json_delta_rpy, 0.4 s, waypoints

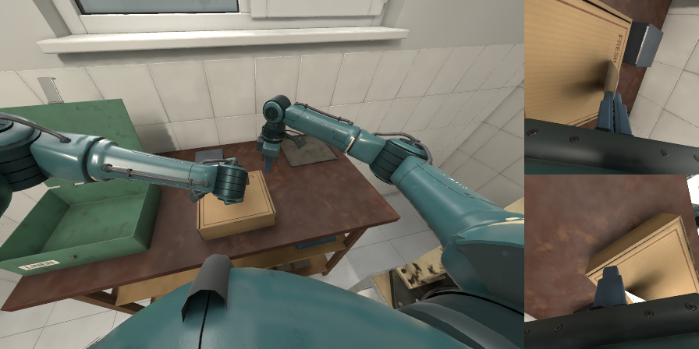R 534 -135 145, 0 11 -99, -94 33 4, 0. L 489 -8 162, 71 1 -71, 71 0 71, 0. Base. Head -13 45. Camera 109 -18 556, 69 -16 -71, -22 -97 0

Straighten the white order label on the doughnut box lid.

{"right": {"position": {"x": 6.2, "y": 76.3, "z": -11.7}, "rotation": {"roll": 0.0, "pitch": -0.1, "yaw": 0.0}}, "left": {"position": {"x": -19.5, "y": -0.2, "z": -27.5}, "rotation": {"roll": -0.2, "pitch": -1.3, "yaw": 0.0}}, "base": {"forward": 0.0, "left": 0.1, "turn_left": 0.0}}
